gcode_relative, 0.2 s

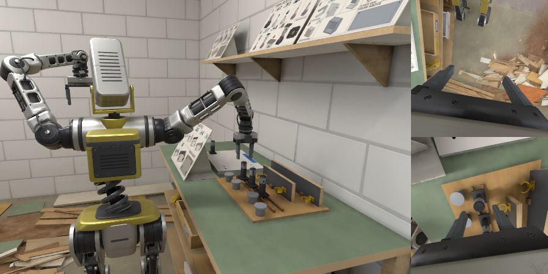R 145 -601 984, 0 0 -100, 0 -100 0, 58. L 373 153 1246, 0 0 -100, 0 100 0, 110. Base. Camera -1030 -52 1371, 94 -27 -22, -28 -96 1

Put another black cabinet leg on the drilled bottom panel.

T1 G91 G1 X1.5 Y0.3 Z-18.1
